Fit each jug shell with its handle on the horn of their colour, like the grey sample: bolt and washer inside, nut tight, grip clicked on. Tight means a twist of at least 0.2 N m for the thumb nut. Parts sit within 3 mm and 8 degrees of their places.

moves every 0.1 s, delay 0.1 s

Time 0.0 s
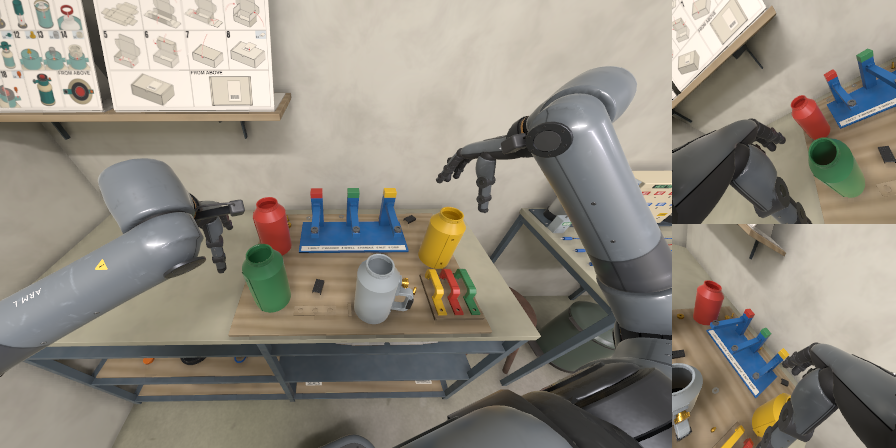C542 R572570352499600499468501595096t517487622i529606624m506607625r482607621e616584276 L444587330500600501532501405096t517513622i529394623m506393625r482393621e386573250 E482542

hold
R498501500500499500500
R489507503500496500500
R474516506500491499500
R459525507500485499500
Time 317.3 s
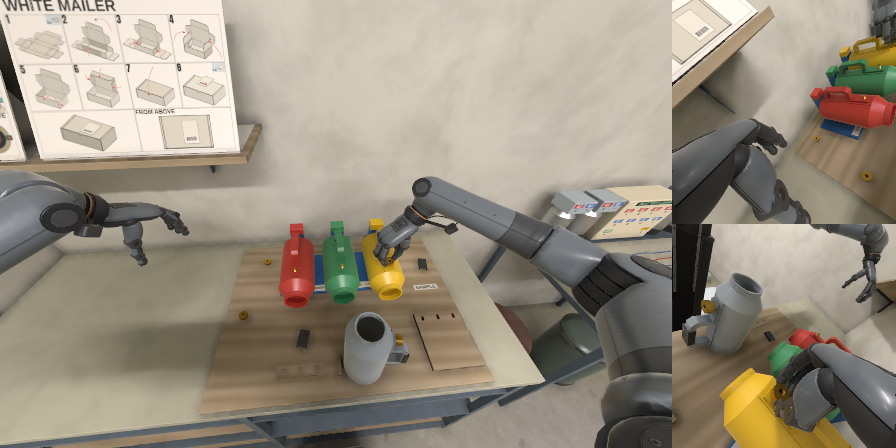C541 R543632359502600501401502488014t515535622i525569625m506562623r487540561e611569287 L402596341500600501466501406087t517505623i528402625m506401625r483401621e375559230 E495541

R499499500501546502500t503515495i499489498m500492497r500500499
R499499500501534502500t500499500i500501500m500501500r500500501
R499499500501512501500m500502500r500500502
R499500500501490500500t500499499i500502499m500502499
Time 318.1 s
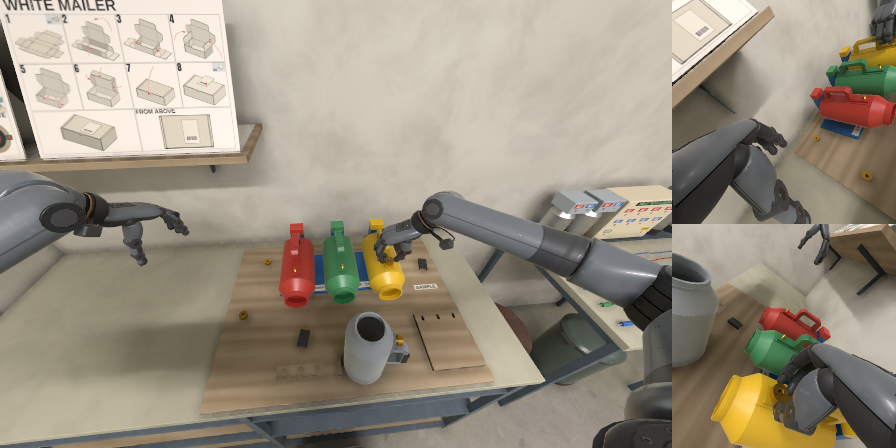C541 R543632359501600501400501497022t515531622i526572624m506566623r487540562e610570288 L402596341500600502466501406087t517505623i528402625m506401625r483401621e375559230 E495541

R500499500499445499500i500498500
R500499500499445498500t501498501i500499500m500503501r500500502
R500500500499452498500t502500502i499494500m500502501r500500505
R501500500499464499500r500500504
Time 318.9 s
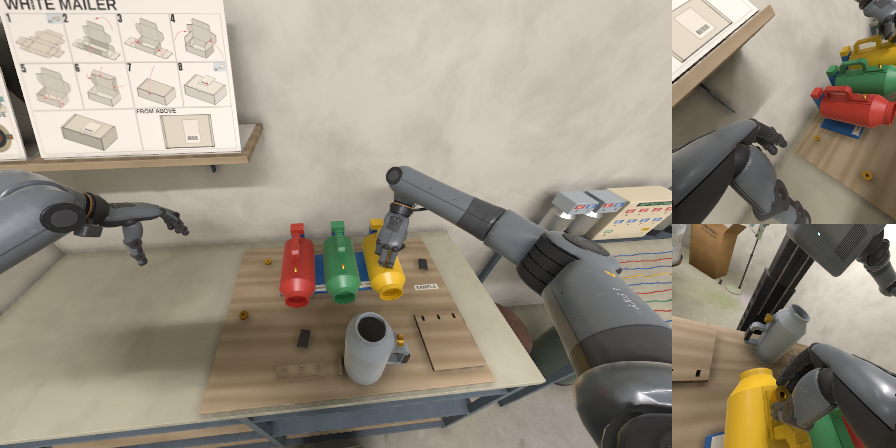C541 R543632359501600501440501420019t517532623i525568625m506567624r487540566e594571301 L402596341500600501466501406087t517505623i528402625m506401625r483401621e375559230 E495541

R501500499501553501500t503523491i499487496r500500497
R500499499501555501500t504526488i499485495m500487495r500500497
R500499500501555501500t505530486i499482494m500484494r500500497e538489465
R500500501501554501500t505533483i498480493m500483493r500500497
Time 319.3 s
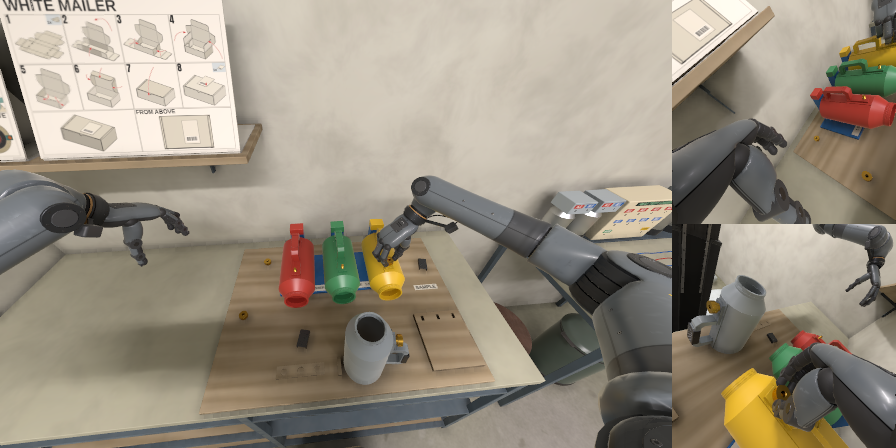C541 R543632359502600501401502484016t516534622i525567624m506567624r487540562e611569288 L402596341500600501466501406087t517505623i528402625m506401625r483401621e375559230 E495541

R500500500501547502500t502518493i499490497m500491496r500500499
R499499500501536502500t500499500i500500501m500500499r500500502
Ri500501500m500501500
R500500501501495500500t501498500i500502500m500501500
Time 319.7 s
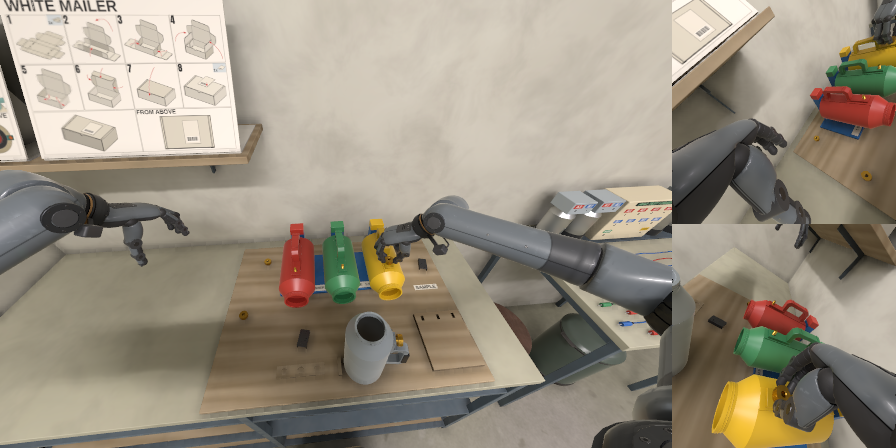C541 R543632359501600501410501543019t516533623i525568625m506568624r487540562e618565280 L402596341500600502466501406087t517505623i528402625m506401625r483401621e375559230 E495541

R501501501500474499500i500502499m500502500
R500501501499458499500t500499500
R499500501499449500500m500501500
R499499500499446500500m500499500e466509535
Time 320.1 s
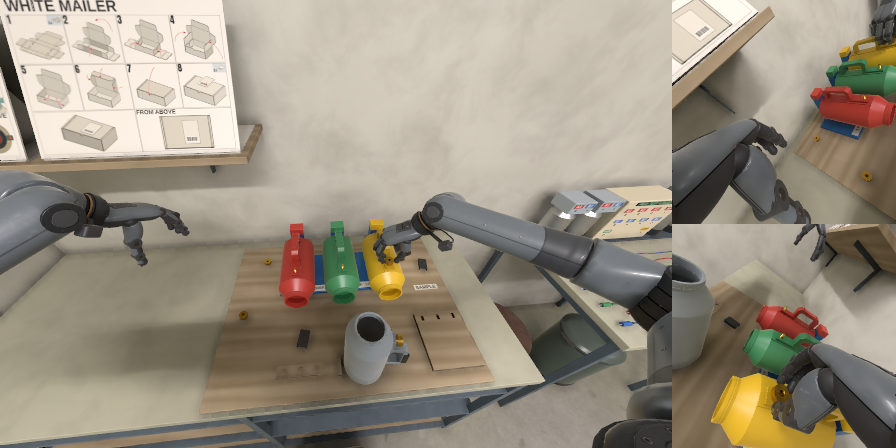C541 R543632359502600501400502501023t516531623i526571624m506570624r487540563e611569288 L402596341500600502466501406087t517505623i528402625m506401625r483401621e375559230 E495541

R500499500499445499500m500497500
R500499500499444499500
R499499500499450499500t501500501i500501501m500497501r500500504
R500499500499461499500t501502500i500499500m500499500
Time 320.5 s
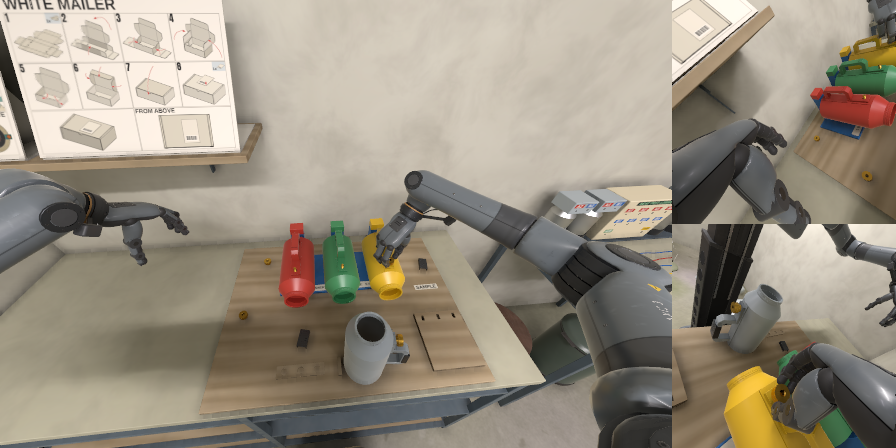C541 R543632359500600502429501429022t516531623i526571624m506568624r487540563e594570301 L402596341500600502466501406087t517505623i528402625m506401625r483401621e375559230 E495541

R501500499499480499500t503521493i499489498m500490496r500500501
R501500499499503499500t505539480i498479493m500482491r500500497e501495500
R501500499500525500500t505538479i498479493m500482491
R501499499501542500500t505532483m500484493r500500497
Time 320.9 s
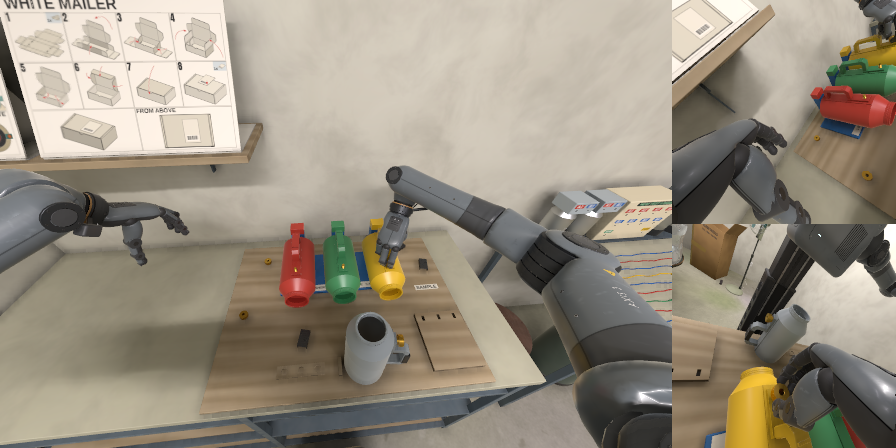C541 R543632359501600501442501419015t516536622i526570624m506565623r487540564e594570301 L402596341500600501466501406087t517505623i528402625m506401625r483401621e376559230 E495541

R501499499501552501500t508535480i498477492m500482491r500500497
R500499499501555501500t509537478i498475491m500480490
R500499499501555502500r500500497e539490465
R500499499501554502500t508534481i498477492m500482491
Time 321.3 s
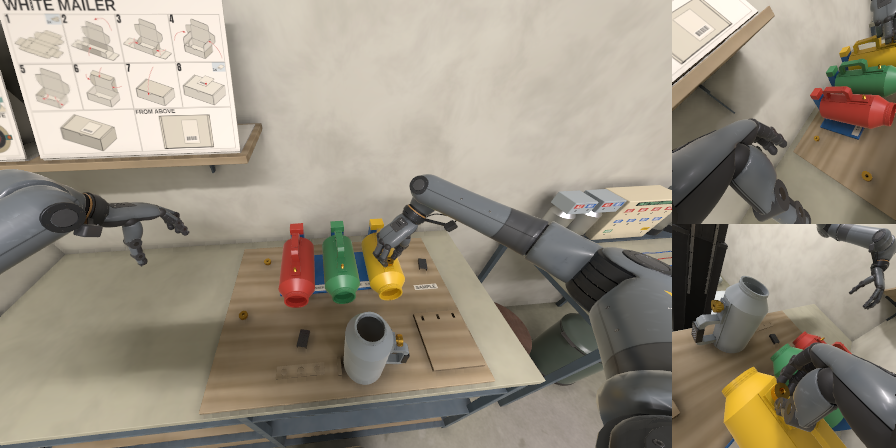C541 R543632359502600501402502480014t515537621i526570624m506565623r487540561e610568289 L402596341500600501466501406087t517505623i528402625m506401625r483401621e375559230 E495541

R499499500501549501500t508530484i498479493m500484492r500501497
R499499500501538501500t507528486i498480494m500485493
R498498500501526502500t507527486i498481494m500486493
Rt506527487m500487494r500501499
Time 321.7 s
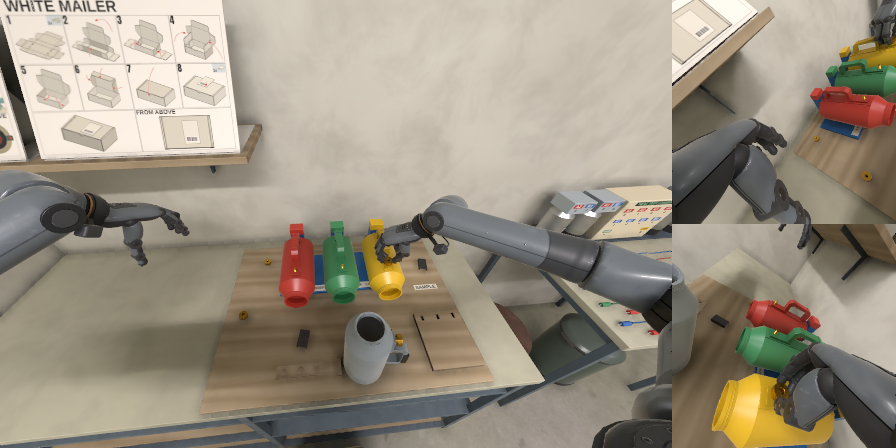C541 R543632359502600501410501543014t516536622i526570624m506564623r487541557e618564280 L402596341500600502466501406087t517505623i528402625m506401625r483401621e375559230 E495541

R498498501501503501500t506526487i499482494m500488494
Rt505526488r500502499
hold
R499499500500500500500t503516494i499489497m500493497r500501500
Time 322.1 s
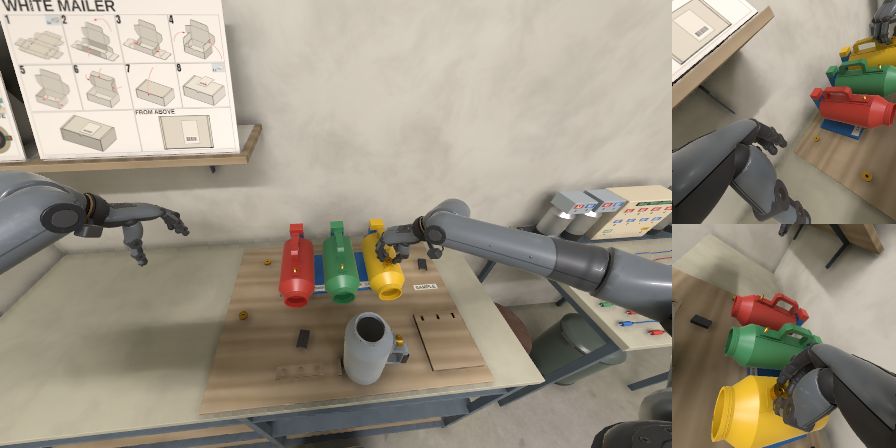C541 R543632358501600501413500548014t517536622i526570624m506563623r486543556e618564279 L402596341500600501466501406087t517505623i528402625m506401625r483401621e375559230 E495541

R500499500t501503499i500498500m500499500r500499501
R500499500500494500500t500499500i500501500m500501500
R501500500500477499500t500499500i500502500m500502500r500499500
R501500500499463499500t500499500i500502500m500502500
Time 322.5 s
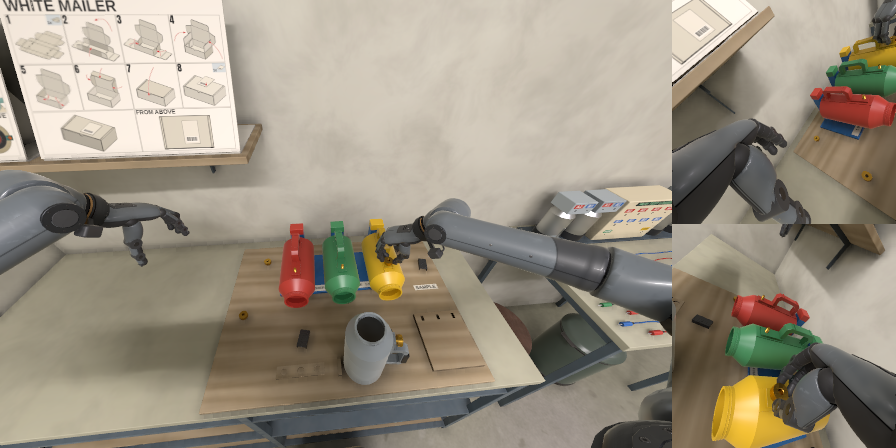C541 R544632358501600501409501542018t517533622i526571625m506564624r487542557e617564281 L402596341500600502466501406087t517505623i528402625m506401625r483401621e375559230 E495541

R500500501499454500500i500502500m500502500
R499500500499449500500m500502500
R499500500499446499500e464508535
R500499500499445499500t500497501i500499500m500502501r500498507
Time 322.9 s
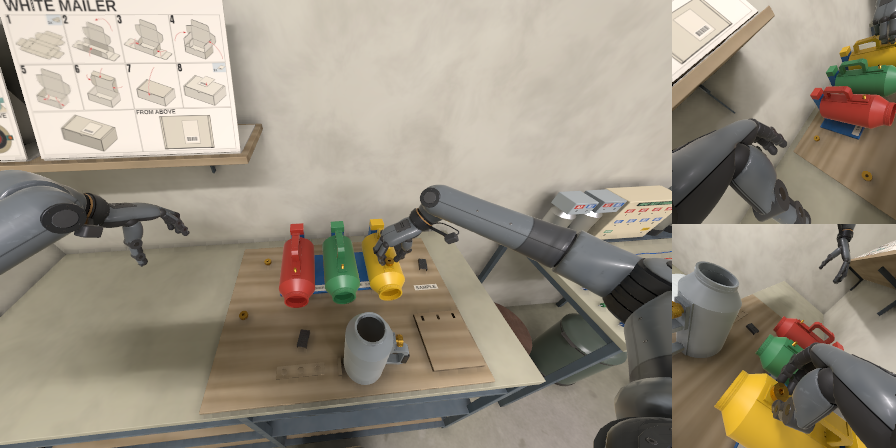C541 R543632358500600501403501474021t517533622i526574625m506567624r487542557e606569293 L402596341500600501466501406087t517505623i528402625m506401625r483401621e375559230 E495541

R500499500499445498500t500496501i499493500r500498510
R501500500500448498500t500496501i499491500
R501500500500473498500t501514496i500494498m500493497r500500503
R501500500500505499500t504534485i499487495m500483493r500501498e503497499
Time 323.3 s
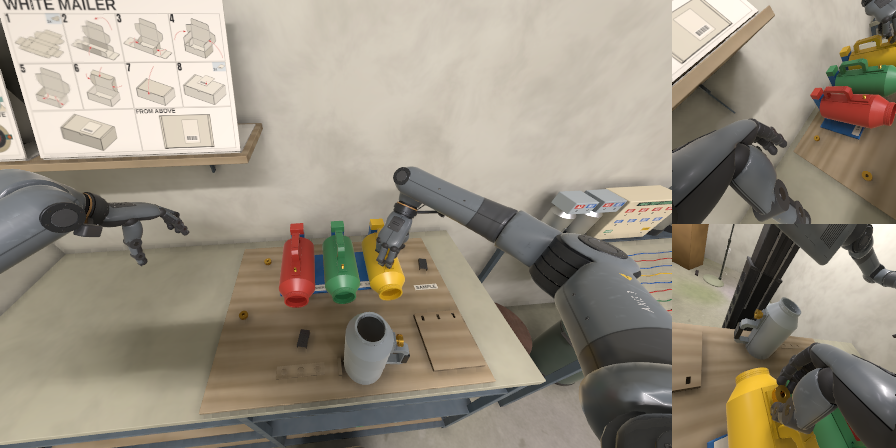C541 R543632358499600501448501415022t517529623i525567625m506569625r487540566e591570303 L402596341500600501466501406087t517505623i528402625m506401625r483401621e375559230 E495541

R502500499500531500500t507544475i498481492m500478489r500500497
R503500499500547500500t505534483i499483494m500481492r500500497
R502500498500554501500t506534482i499482494m500480491r500500497
R501500499501555501500t507538478i498479492m500477489r500500497e542492464
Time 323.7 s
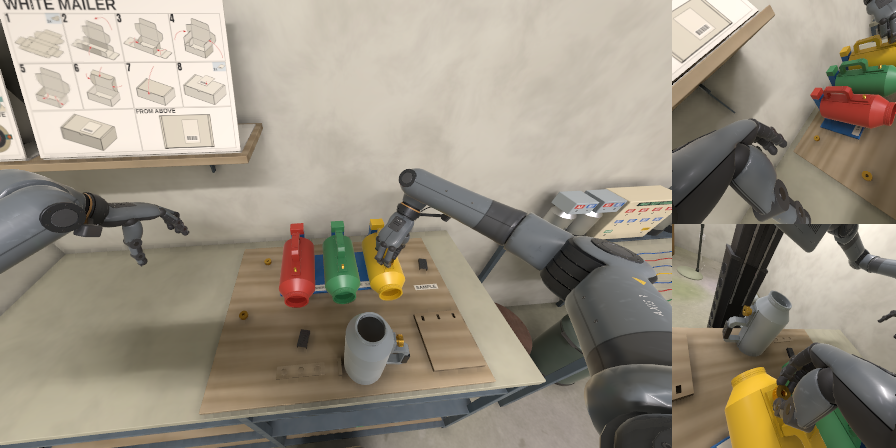C541 R543632358501600501414501450016t516535622i525568624m506567624r487540563e604570294 L402596341500600501466501406087t517505623i528402625m506401625r483401621e375559230 E495541

R500500500501554501500t508541474i498477491m500475487r500500497
R500500500501553500500t507538478i498479492m500478489
R500500500501545501500t503518493i499491498m500489496r500501500
R500500500501534502500t500499500i500500501m500500501r500500502
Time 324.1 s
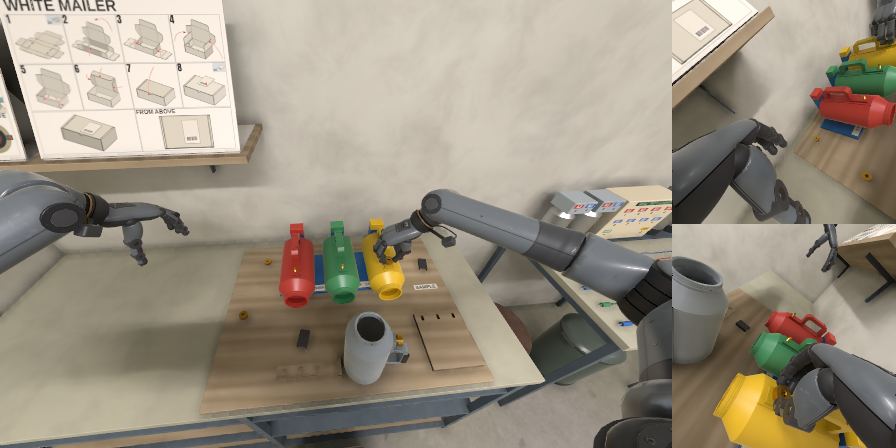C541 R544632359502600501403502525015t516536622i525568624m506567624r487540560e617564282 L402596341500600501466501406087t517505623i528402625m506401625r483401621e375559230 E495541

R500500500501513501500t500499500i500501500m500501500e506492493
R500500501500490500500t500499500i500501500m500502500
R501501502499470499500t500499500i500501499m500501499
R500500501499456499500
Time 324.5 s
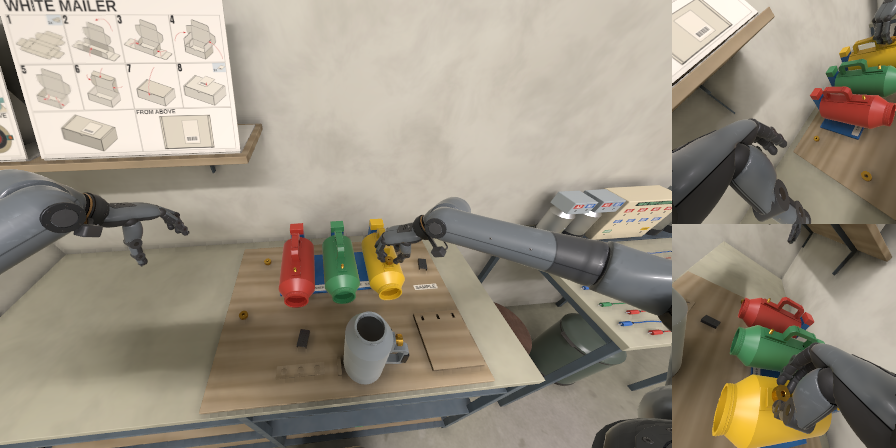C541 R544632359501600501405501532021t516533622i526570624m506570624r487540561e616564283 L402596341500600502466501406087t517505623i528402625m506401625r483401621e375559230 E495541

R499500500500448500500
R499499500499445500500m500499500
R500499500499444499500m500498500
R500499500499444499500t500499500i500503501m500501501r500500502e457502533
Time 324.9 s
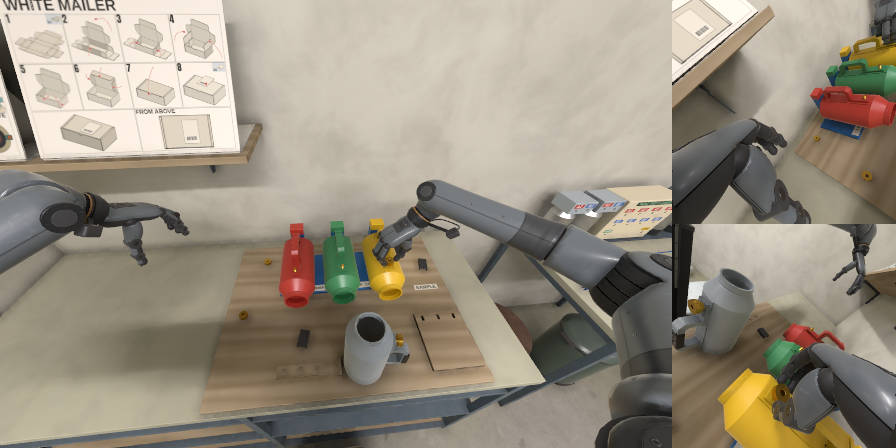C541 R543632358501600502409501459022t516532622i526571624m506570624r487540562e602569296 L402596341500600501466501406087t517505623i528402625m506401625r483401621e375559230 E495541

R499500500499452499500t501495501r500500505
R499499500499463499500t503517495i499492499m500491497r500500503
R500499499499484499500t505536483i498480495m500480492r500501499
R501499499500508499500t507546472i498474491m500475487r500500497
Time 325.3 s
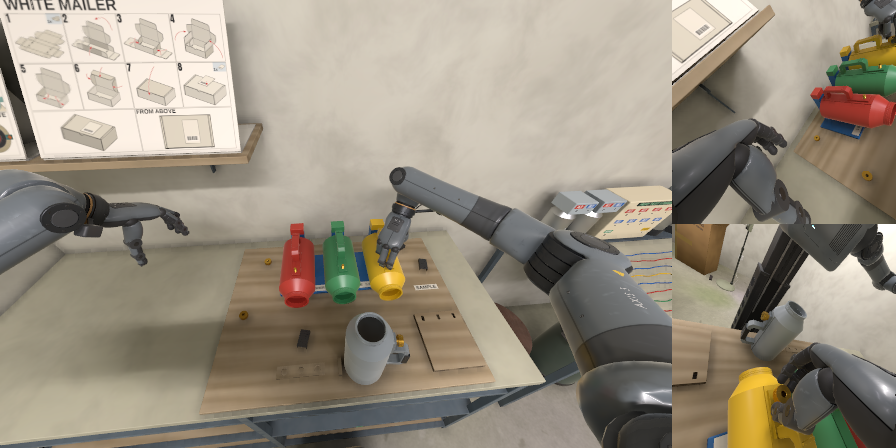C541 R543632358500600501450501413018t518535622i526569624m506569624r487540565e591569303 L402596341500600501466501406087t517505623i528402625m506401625r483401621e376559230 E495541

R501500498500529500500t506539476i498479492m500476488r500500497
R501499499501545501500t506534482i498480494m500477490r500500497e536498477
R501499499501553501500t507536480i498479493m500476489
R500500499501555501500t508540475i498477492m500473487r500500497
